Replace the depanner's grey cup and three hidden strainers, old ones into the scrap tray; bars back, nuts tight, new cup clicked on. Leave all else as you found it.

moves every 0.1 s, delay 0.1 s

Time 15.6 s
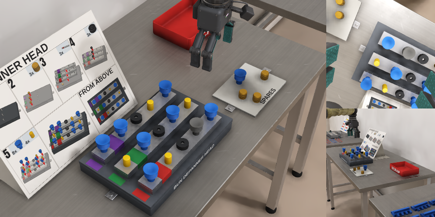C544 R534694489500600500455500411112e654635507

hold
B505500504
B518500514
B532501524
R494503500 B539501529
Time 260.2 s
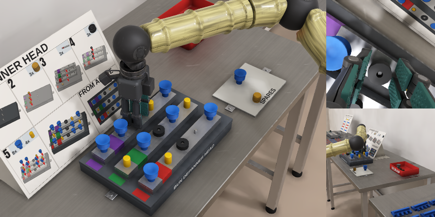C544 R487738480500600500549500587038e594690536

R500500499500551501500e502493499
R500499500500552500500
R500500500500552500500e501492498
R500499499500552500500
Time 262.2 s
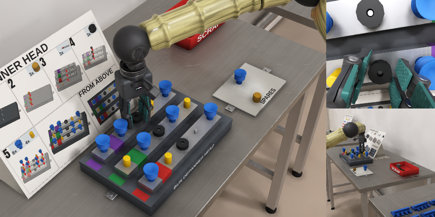C544 R487738480500600500404500471038e597665526

R501500500500554500500e502484490
R500498499500552500500e502485491
R500499499500534500500
R500499500500512500479
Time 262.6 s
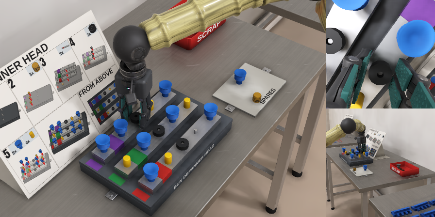C544 R487738479500600500411500545038e598659522

R500501500500502500500
R500500500
hold
R500500499500497500500
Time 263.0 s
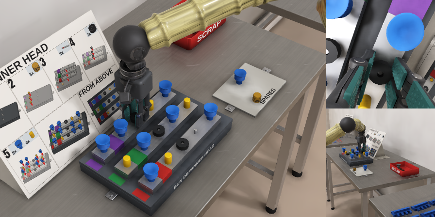C544 R487738480500600500413500549027e598658522

R500500499500479500500e500508505
R500500500500459500500
R500500500500448500500e499517511
R500500500500445500500e498519512
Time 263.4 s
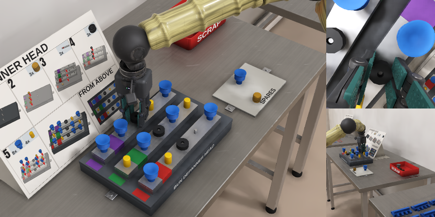C544 R487738479500600500401500511027e598663525

R499500500500445500500
R499500500500446500500e499517509
R499500500500447500500
R499500500500447500500e498517508
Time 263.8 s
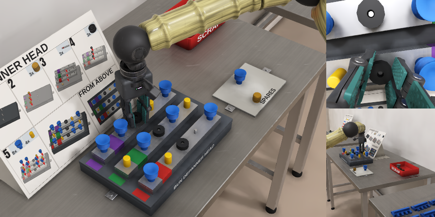C544 R487738479500600500424500435027e597670529

R499500500500448500500
R499500500500448500500e498514506
R499500500500448500500
R499500500500448500500e497514505
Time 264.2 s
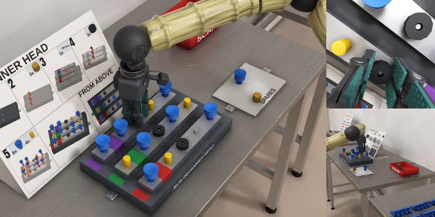C544 R487738479500600500491500400027e596676531

R499500500500448500500
R499500500500448500500e498513505
R499500500500448500500
R499500500499448500500e498512504
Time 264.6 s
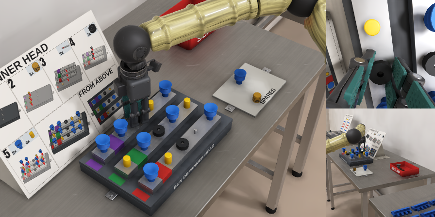C544 R487738480500600500563500423027e596681533

R499500499500448500500
R499500499500448500500e497512503
R499500499500448499500
R499500499500448499500e497512503
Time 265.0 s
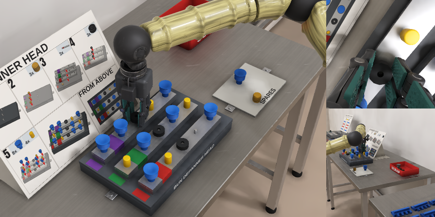C544 R487738480500600500600500499027e595685534

R500500499500448499500
R500500500499448499500e498511503
R500500499500448499500
R500500499500448499500e497510502
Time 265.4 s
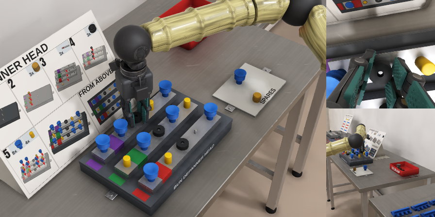C544 R487738479500600500572500570027e594689536

R500500499500448499500
R500500500500450499500e497509501
R500500500500466500500
R500500500500486500500
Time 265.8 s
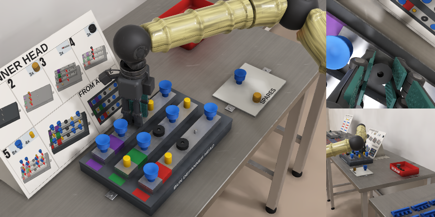C544 R487738479500600500513500599027e593693536

hold
hold
R500500500500500500511
hold
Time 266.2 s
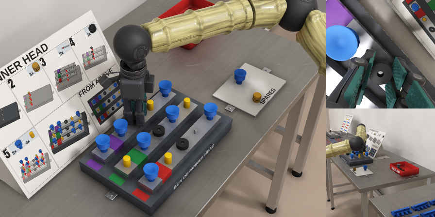C544 R487738479500600500510500600029e593693536

hold
R500500499
R500500499500502500500
R500500499500518500500
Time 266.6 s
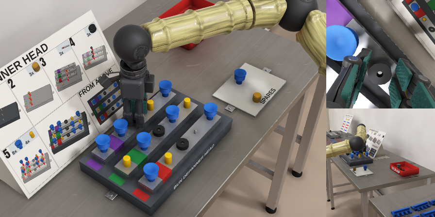C544 R487738480500600500510500599038e593693536

R500499500501538500500e501494499
R500499499501549500500
R500500499500551500500e501493498
R500500499500552500500
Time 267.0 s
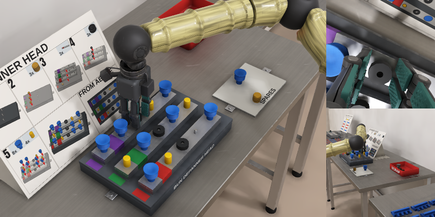C544 R487738479500600500569500572038e594690536

R500499500500552500500e502492498
R500499499500551500500
R500500499500552500500e502491498
R500499499500552501500
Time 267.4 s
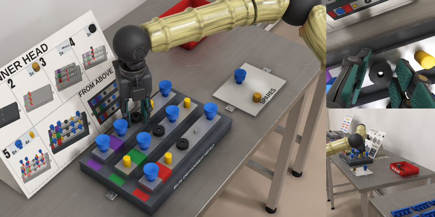C544 R487738479500600500599500513038e594686534

R500499500500551501500e502491498
R500499500500551500500
R500500499500552500500e501492497
R500500499500552500500
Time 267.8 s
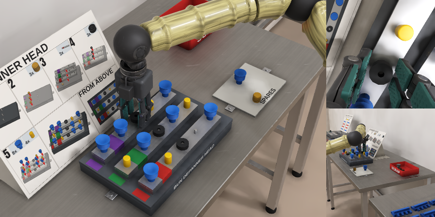C544 R487738479500600500574500432038e595681533

R500499500500552500500e502489496
R500499500500551500500
R500500499500551500500e501489496
R500499499500552500500
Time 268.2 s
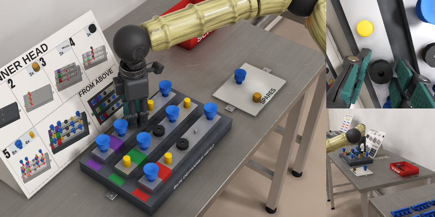C544 R487738480500600500515500401038e596676531

R500499499500552500500e502488495
R500499499500552500500
R500500500500552500500e502488494
R500499500500552500500
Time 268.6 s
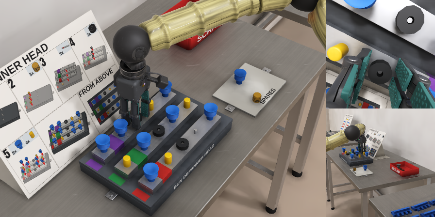C544 R487738479500600500441500420038e597670529

R501500500500553500500e502486493
R500499499500554500500e501486493
R500499499500554500500e501485492
R500499499500554500500e501483490
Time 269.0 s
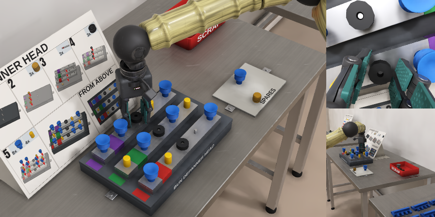C544 R487738480500600500400500497038e598664525

R500500499500553500500e502482489
R500500500501538500500
R500499500501516500479
hold
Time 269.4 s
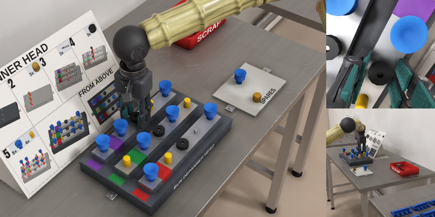C544 R487738479500600500413500549038e598658522

hold
hold
hold
R500500500500484500500e500509506
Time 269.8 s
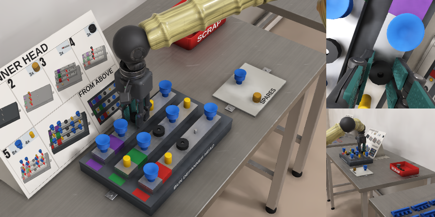C544 R487738479500600500413500549029e598658522

R500500500500462500500
R500500500499449500500e499518512
R500500500500446500500e498520512
R499500500500445500500
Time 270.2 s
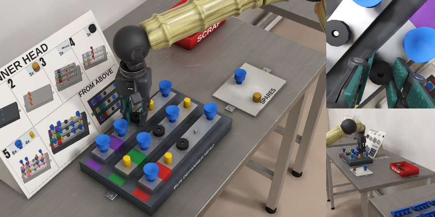C544 R487738479500600500400500495029e598665526

R499500500499445500500e498517509
R499500500500446500500e498517509
R499500500500447500500
R499500500500448500500e498515506
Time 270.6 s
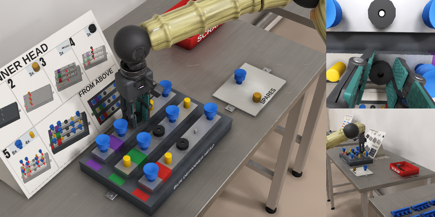C544 R487738479500600500443500418029e597671529

R499500500500448500500
R499500500500448499500e497514505
R499500500500448499500
R499500500500448500500e497513505
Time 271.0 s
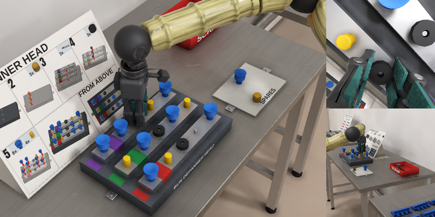C544 R487738480500600500507500400029e596677532

R499500499500448500500
R499500499500448500500e497513504
R499500499500448500500
R499500499500448500500e497511503
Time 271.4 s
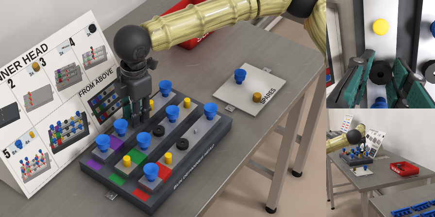C544 R487738480500600500575500434029e595682533

R499500499500448500500e498512504
R499500499500448499500
R500500499500448499500e496511502
R500500499500448499500
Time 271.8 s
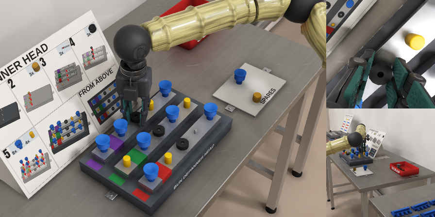C544 R487738480500600500599500515029e595686535

R500500499500448499500e497510502
R500500499500448499500
R500500499500448499500e497510502
R500500499500448499500
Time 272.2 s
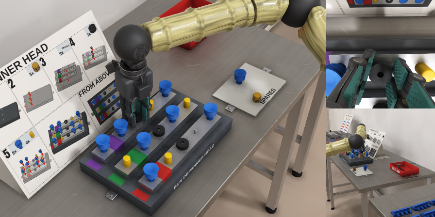C544 R487738479499600500560501580029e594691536

R500500499500448499500e497509501
R500500500501462500500
R500500500501483500500
hold
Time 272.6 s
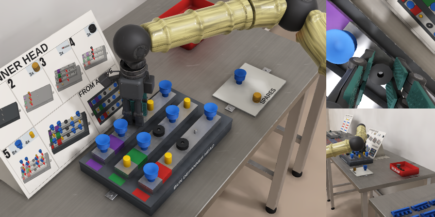C544 R487738479500600500511500599029e593693536

hold
R500500500500500500510
R500500500500500500509
hold
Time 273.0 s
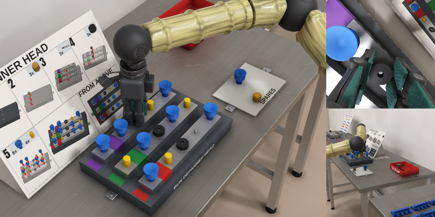C544 R487738480500600499510501599038e593693536

hold
R500499499501505500500
R500500499501524500500e500497499
R500500499500542500500
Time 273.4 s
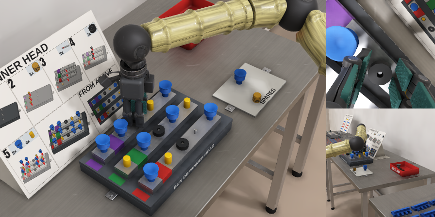C544 R487738480500600500518500598038e593692536

R500499500500550500500e502493499
R501498500500551500500
R500500499500551500500e501492498
R500500499500552500500
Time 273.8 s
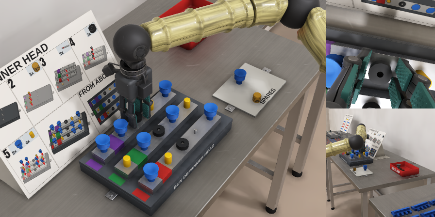C544 R487738480500600500579500561038e594689535

R500500499500552500500e502492498
R500499499500551500500
R500499499500551500500e502492498
R500499499501552500500
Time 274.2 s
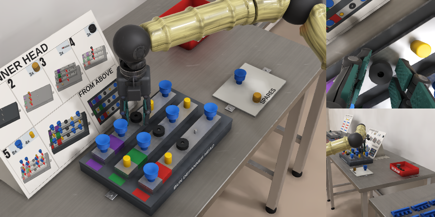C544 R487738479500600500599500488038e595685534

R500500500501552500500e502490497
R500499500500552501500
R500500500500552500500e503490497
R500499500500551500500
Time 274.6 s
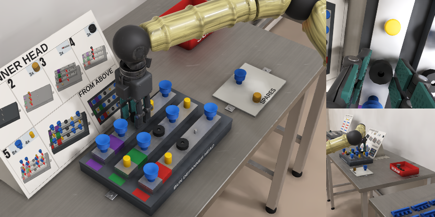C544 R487738480500600500562500421038e596680533

R500500499500551500500e501490496
R500499499500552500500
R500500499500552500500e502489496
R500499499500552500500
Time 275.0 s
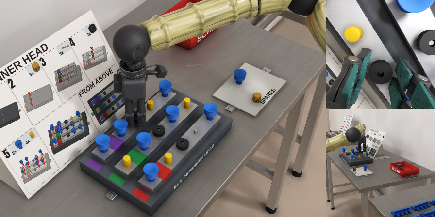C544 R487738480500600500479500402038e596675531

R500500499500551500500e502488495
R500499500501552500500
R500499500500553500500e502487494
R500499499500554501500
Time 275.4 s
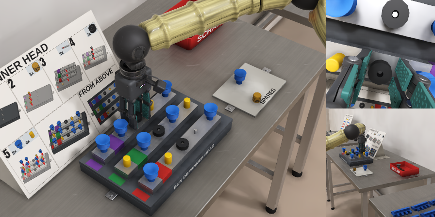C544 R487738480500600500422500437038e597669528

R500500499500554500500e502485492
R500499499500554500500e501486492
R500499500500554500500
R501499500500550500500e502484490
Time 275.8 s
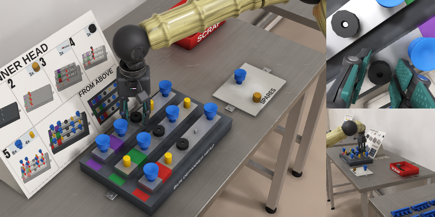C544 R487738480500600500403500524038e598661524

R500499499501531500500
R500500499501511500479
R500500500500502500500
hold
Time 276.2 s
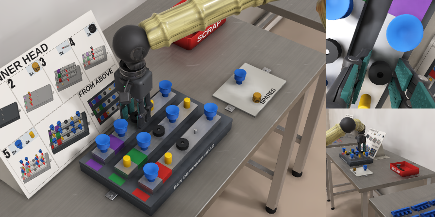C544 R487738479500600500413500550028e598659522

hold
R500500499500496500500
R500500500500477500500e499509506
R500499500500457500500e499515510
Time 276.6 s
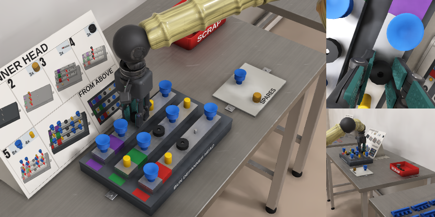C544 R487738479500600500407500537027e598660523

R500499500500447500500e499518511
R500499500500445500500
R499499500500446500500e498517509
R499499500500446500500
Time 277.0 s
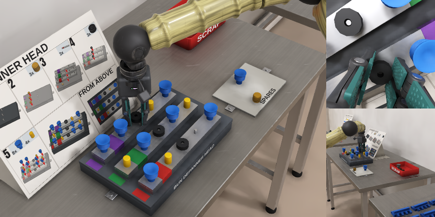C544 R487738479500600500409500459027e597668527

R499499500500446500500e498516508
R499499500500447500500
R499499500500448500500e498513506
R499499500500449500500e497514506
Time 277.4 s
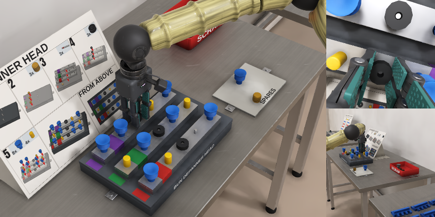C544 R487738479500600500457500410027e597674530

R499498500500449500500
R499498500500448500500e497512504
R499498500500448500500
R499498500500449500500e498514505
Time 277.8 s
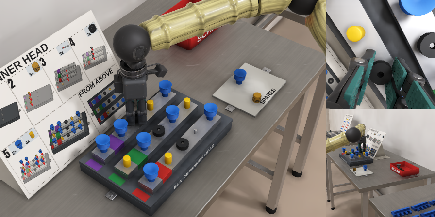C544 R487738480500600500532500405027e596679532

R499498500500448500500
R499498500500448500500e498512504
R499498499500448500500
R499498499499448500500e498510503
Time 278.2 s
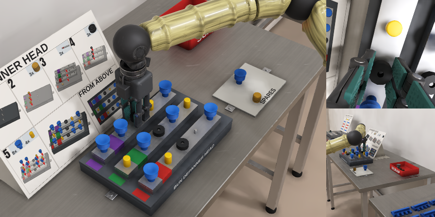C544 R487737480500600500589500455027e595684534

R499498499499449500500
R500498500500449500500e498511503
R500498499500448500500
R500497499500448499500e498509502
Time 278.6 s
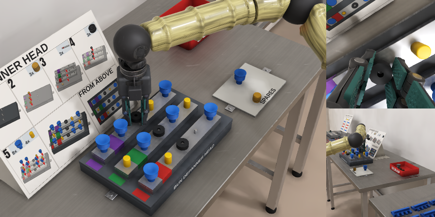C544 R487737480500600500592500539027e594688535

R500497499500448499500
R500497500500448499500e497508501
R500497500500448500500
R500497499500451500500e497508501
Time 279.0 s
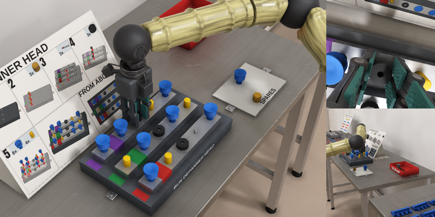C544 R487737480500600500547500588027e593691536

R500500499500468499500
R500501500500488499500
R500500500500498500500
hold
